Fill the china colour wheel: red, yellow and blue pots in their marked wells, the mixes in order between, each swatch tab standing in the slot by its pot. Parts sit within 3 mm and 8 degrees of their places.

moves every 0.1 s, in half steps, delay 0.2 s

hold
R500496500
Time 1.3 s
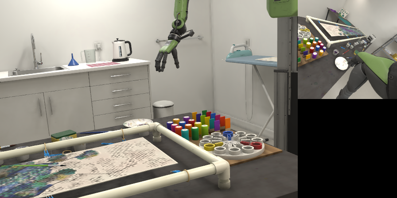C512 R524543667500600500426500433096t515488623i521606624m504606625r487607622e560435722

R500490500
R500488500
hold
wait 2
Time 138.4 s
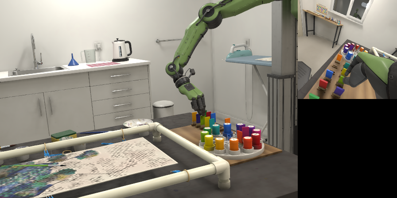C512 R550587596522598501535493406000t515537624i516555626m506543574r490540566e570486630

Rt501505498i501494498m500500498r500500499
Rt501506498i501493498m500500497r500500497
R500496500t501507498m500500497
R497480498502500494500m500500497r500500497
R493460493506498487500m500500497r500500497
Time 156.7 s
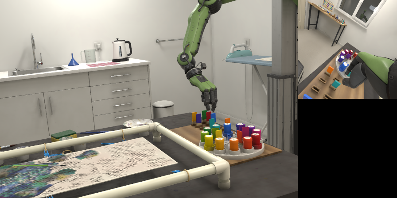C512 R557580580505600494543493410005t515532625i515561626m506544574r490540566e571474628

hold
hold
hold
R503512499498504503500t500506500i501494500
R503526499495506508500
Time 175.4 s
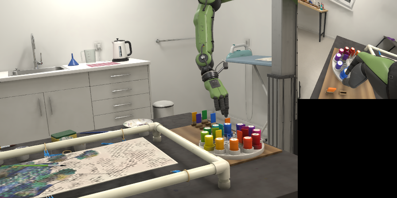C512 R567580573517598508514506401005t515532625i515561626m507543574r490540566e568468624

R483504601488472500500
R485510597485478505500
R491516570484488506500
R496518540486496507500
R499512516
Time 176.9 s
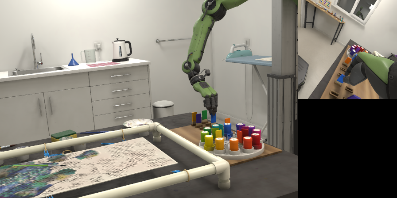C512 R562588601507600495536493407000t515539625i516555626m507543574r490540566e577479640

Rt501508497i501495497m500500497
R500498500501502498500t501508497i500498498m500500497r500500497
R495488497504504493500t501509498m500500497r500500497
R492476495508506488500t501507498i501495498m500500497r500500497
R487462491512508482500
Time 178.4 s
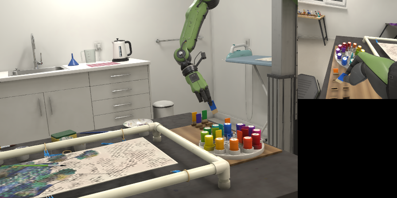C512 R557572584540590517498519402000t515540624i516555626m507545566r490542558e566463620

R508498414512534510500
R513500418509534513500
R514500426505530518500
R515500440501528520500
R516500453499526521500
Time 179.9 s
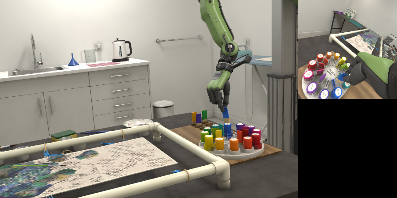C512 R564571554509599492418503442000t515540624i516555626m507545566r490542558e566465615

R509508501493536507500
R509510497495538508500
R511512490496538507500
R510514488498538506500
R509520487502538504500
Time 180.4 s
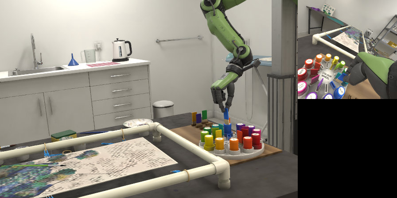C512 R566573554497599485404493473000t515540624i516555626m507545566r490542558e574483624

R508522488505538503500
R505522489508538503500
R502520489509536504500
R503516492511528502500
R503510495509520501500
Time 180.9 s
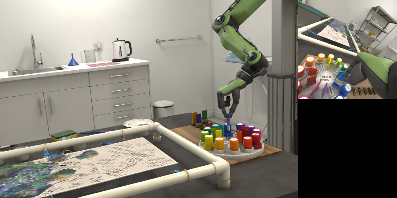C512 R567578551490599491401491507000t515540624i516555626m507545566r490542558e588502619

R502504497504510500500
hold
hold
hold
hold
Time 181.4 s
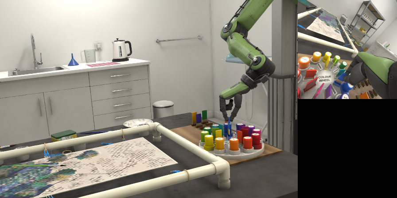C512 R568580550489599498402490518000t515540624i516555626m507545566r490542558e591506615

R502502501502500501500
R501506503503502499500
R501508503503502499500
R502508501
R500510500501500498500
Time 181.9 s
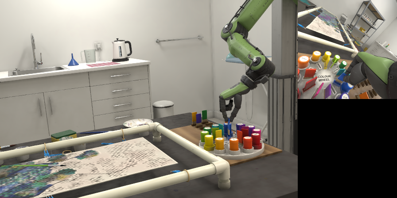C512 R568581551489599499402490519000t515540624i516555626m507545566r490542558e592507615

R500514500499500497500
R500510500
hold
hold
R500502500t502510497i502489496
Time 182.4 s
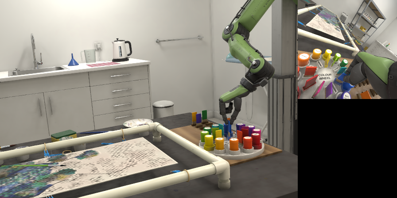C512 R568583551491600499402491519000t515540624i516555626m507545566r490542558e593507614

R498504499t503517493i503482492m500500499r500500499
R498510499t503518492i503481491m500500498
R497514501501500498500t503519492i504480491r500501498
R499516502m500500498
R498514499499500497500t501518493
R498510499t503518493
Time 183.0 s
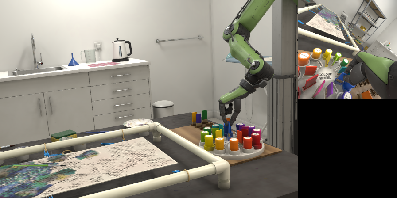C512 R568585551492600499402492519000t516541624i518554625m507545564r490543557e594508614

R499506502
hold
hold
Rt502509497i502490496
Rt501500500i500499500
R498504503t500499500i500501500
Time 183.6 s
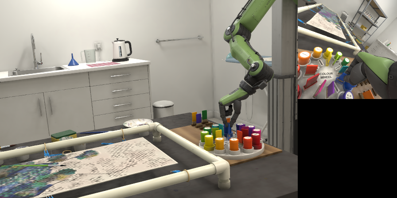C512 R568586551492600499402493519000t514541624i516554625m507545563r490543556e594508614

Rt500498500i500502500
R497498501502500501500t500497500i500503500
R499496502t500495500i499505500m500500502r500499502
R499492502497492501500t500495500m500499505r500498506
R499488502493484500500m500499504r500497507
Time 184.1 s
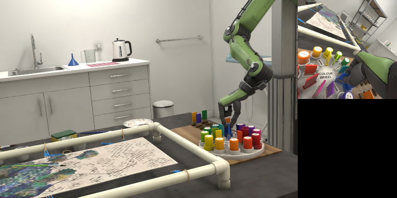C512 R567586551492600500402492519000t514536624i516558626m507545563r490543557e594508614

R497482501493476500500m499499506r500498506
R499478502491468499500t501499500m499500505r500499504
R500476507492462497500m500500505
R500478512494462498500m500500502
R497482519498462499500m500500502
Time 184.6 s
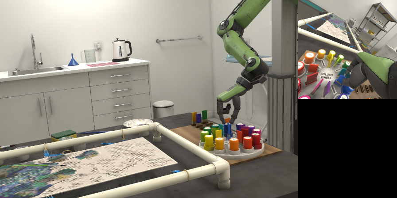C512 R567582551494599491400493496004t515533624i515561626m506543572r490540565e586500621

R495488526502462497500
R495492530503462495500
R492496531504462493500
R493498529507462493500
R493500529508462491500
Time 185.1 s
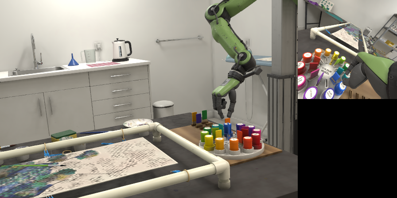C512 R566578558501600491407497462004t515533624i515561626m506543574r490540566e575483626

R493502526509462489500
R492502523509464489500
R491502521509464489500
R493502519510464488500
R491502518509464487500
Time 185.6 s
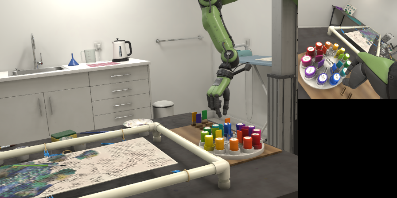C512 R564579564511599502426509434004t515533624i515561626m506543574r490540566e568469622

R490502520509466487500
R490502522507466485500
R490502527505466484500
R488500530502464482500
R489500536499464483500
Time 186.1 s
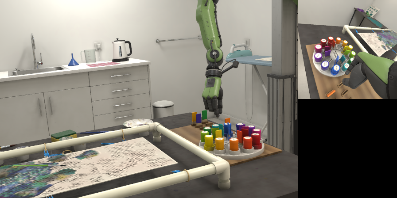C512 R562579571521597513452522415004t515533624i515561626m506543574r490540566e565462618

R489500543496464483500
R491498551494464487500
R491498558490464489500
R492496564489464491500
R494498565485464493500
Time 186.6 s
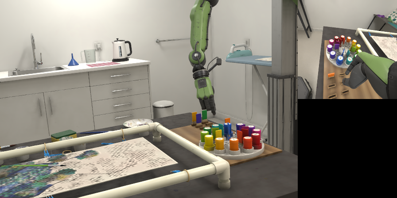C512 R559579583528594518486523404004t515533624i515561626m506543574r490540566e566464623

R494498565483466496500
R495498563483466501500
R495496559482466503500
R496498557480466506500
R496498554480468509500
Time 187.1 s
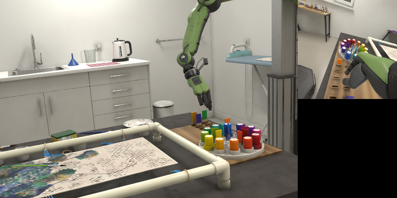C512 R557579599525596512517508402004t515533624i515561626m506543574r490540566e570469632

R496502554478470512500
R496506554479472515500
R497512553478476516500
R499518547478480519500
R501520532482484517500
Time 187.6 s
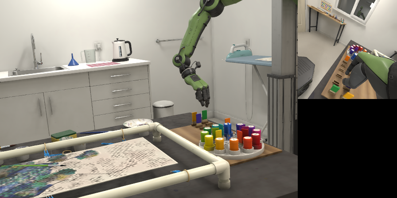C512 R555580613512599497542493409004t515533624i515561626m506543574r490540566e575474640

R502516516487490513500
R501510506493494507500
hold
hold
hold
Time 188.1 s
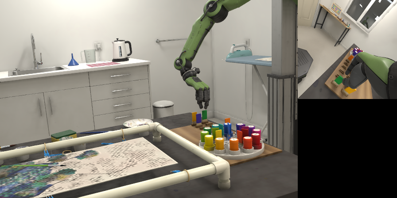C512 R555583617502599487550488414004t515533624i515561626m506543574r490540566e579480644

R501514498500504504500t500504500i501495500
R502526497500506507500
R503526499499506509500t500504500i501494500
R502520501498504506500t500504500i501494500
R502512501i501495499
Rt500502500i500496499
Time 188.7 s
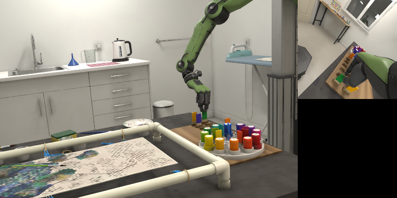C512 R555588617497599487548490413000t515537624i516555626m506543574r490540566e581483644

R498500499502500501500t500503499i500495498
R498498499t501506498i501493498m500500497r500500497
R495482497504500493500
R493464493507500485500t500507498i501493498m500500497r500500497
R486444481514502478500m500500497r500500497
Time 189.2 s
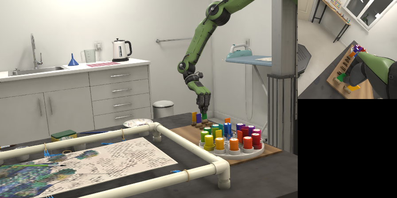C512 R555589617496599487547491412000t515538624i517553626m506543572r490540564e580482644

R482436469521504475500m500500497
R482440443523508475500
R485454419523514479500t501507498m500500497r500501498
R487468401524520485500
R491476396524524489500
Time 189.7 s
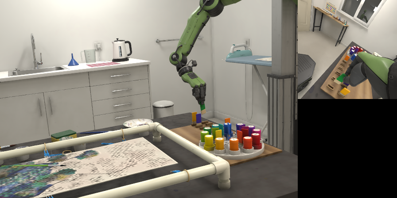C512 R552575608516599503542496409000t515538624i516552626m506544568r490540560e570469633

R492484395522528495500t502506498m500501499r500501499
R493490396521532501500
R495496397517534506500
R499498402515534510500
R501500406512534515500
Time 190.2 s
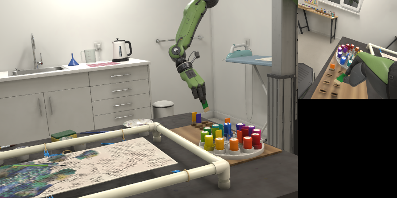C512 R550570582524596518519513403000t515538624i516552626m506544565r490542558e565461616

R505500408507532519500
R506500416503528521500
R508498429499526523500
R508498439495524523500
R511496450492524523500
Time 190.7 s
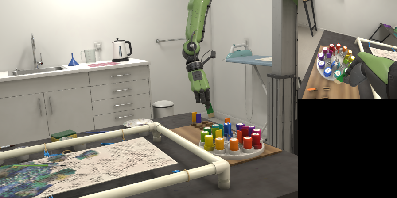C512 R550569558515597520488522403000t515538624i516552626m506545565r490542558e564455603

R512498460488526523500
R512498470483526522500
R510502480483528520500
R510506488482530517500
R510516492484534514500
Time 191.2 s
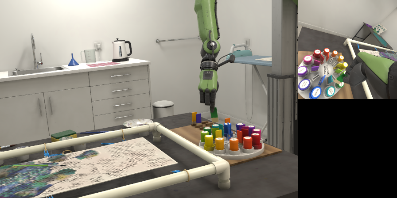C512 R552569547498600509463507407000t515538624i516552626m506545565r490542558e564458606

R509522494487534513500
R507524497494528510500
R506520499497520508500
R503512499
R501504498499504502500
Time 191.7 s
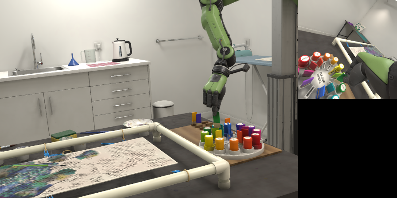C512 R554573545488599500439493421000t515538624i516552626m506545565r490542558e570476618

hold
hold
R498498496
R496496495497500501500
hold
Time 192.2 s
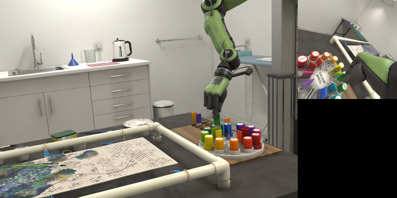C512 R554574545487599500437492423000t515538624i516552626m506545565r490542558e571478618

hold
R500500500
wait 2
R500510500500502500500e498510499
R500526500e498526499
R502540501500500500500e500540500
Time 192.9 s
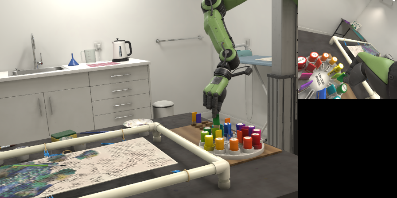C512 R554574544487599500437491423000t515538624i516552626m506545565r490542558e571479618

R500542500e498540499
R500534500e498532499
hold
hold
hold
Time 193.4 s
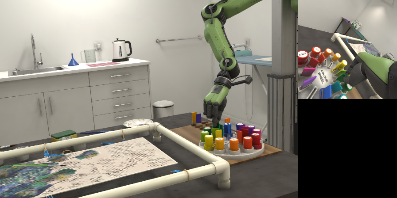C512 R554583544487599500436491424000t515538624i516552626m506545565r490542558e570487617

hold
hold
R500502500t501509497i501492497
R502504501t502515494i502486494
R502508501t503520492i504481492m500500499r500501499
R502514501m500500498
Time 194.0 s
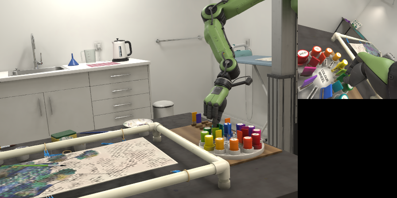C512 R554583544487599500436491423000t515538624i516552626m506545565r490542558e571487618

R502516501r500501498
R502514501
R502510501500500500500i504480491
hold
hold
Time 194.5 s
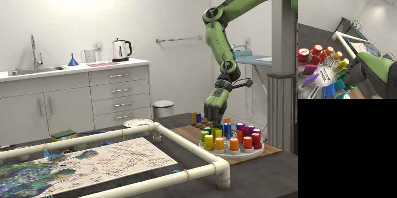C512 R554586544487599500436492423000t515539623i516552626m506545564r490543556e573491619

R499508502t502510497i502490497
R499510502t500501500i500501500
Rt500498500i500501500
R500504500500500500500t500497500i499502500
Rt500497500i499505500
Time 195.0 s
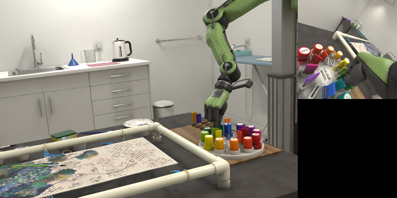C512 R554586545487599500436492423000t514538624i517553626m506544563r490543556e573492619

R501496503t501495500i499511500m500499503r500499502
R499490502499494497500t501494500i498513499m500500506r500499505
R499484502500484496500t501496500i499508498m500499504r500499505
R498480499502476494500t500500501i499502499m500498504r500499506
R500476500505470492500t500502500m500499504r500499505
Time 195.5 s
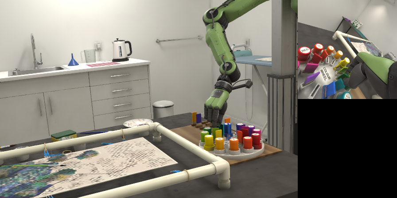C512 R554585545488599500438492422007t515531624i515561625m506544568r490542559e571488618

R498478506509466489500i500498501m500499503r500499504
R497482512512466489500m500500502
R494486517516468486500m500501502
R491490521517468485500
R492494528516470482500
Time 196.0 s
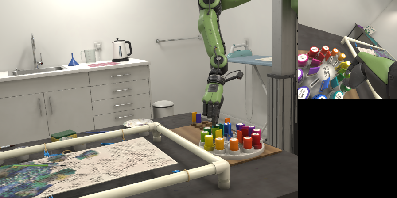C512 R554580546496600504463503407004t515532624i515561626m506542572r490541566e565471609

R492496535515472481500m500501501
R491496547512472482500
R490496556509472479500
R492498564504474479500
R492498571499474480500
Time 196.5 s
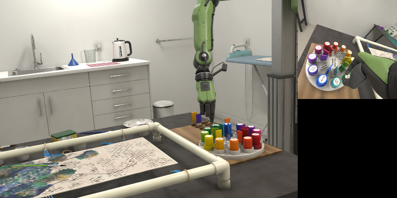C512 R552579556509598518490519402005t515532624i515561626m506544574r490541566e564465605

R494498579495470482500
R496498588491468485500
R496498590486468489500
R495496589482468491500
R495496589479470496500
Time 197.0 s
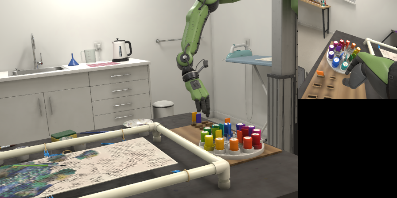C512 R550579576520596518519514403005t515532624i515561626m506544574r490541566e565471616

R495500589477472499500
R498508589475476505500
R499516583475480510500
R501522558480488513500
R502522530485494512500
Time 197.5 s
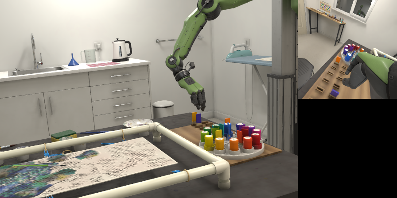C512 R548580599517598502543495410005t515532624i515561626m506544574r490541566e570479631

R502512511
R502504501
R501500498500500500500
R500500500
hold
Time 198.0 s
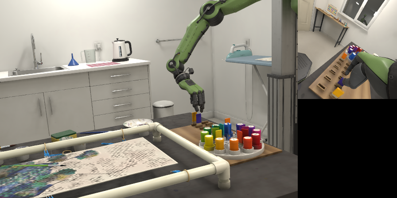C512 R549583605511599494547489413005t515532624i515561626m506544574r490541566e572483634

R500502500t500503501i501495500
R503512499500502504500i501494500
R503524499499504509500t500505500i501494500
R502526501499506509500t500506500i501494500
R502520501498504506500t500506499i500495499
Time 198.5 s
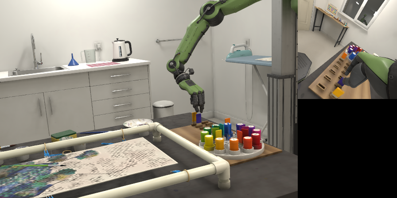C512 R549585605509599493547490412000t515535625i516556626m506544574r490541566e573484635

R502512501500502504500t500502499i500497499
R501504498t501505498i501494498m500500499r500500499
Rt500507497i501492497m500500497r500500497
R500496500
R497480501500494496500m500500497r500500497
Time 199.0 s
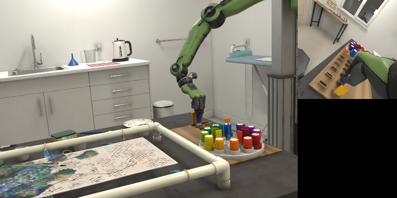C512 R549589605504600493545491411000t515538624i516553626m506544574r490541565e574486636

R495460497501488491500m500500497r500500497
R493436486504480486500m500500497
R498424470506474483500t501506498m500500497r500500497
R509428442505472482500
R525442416502474482500i501494498m500500497r500501498
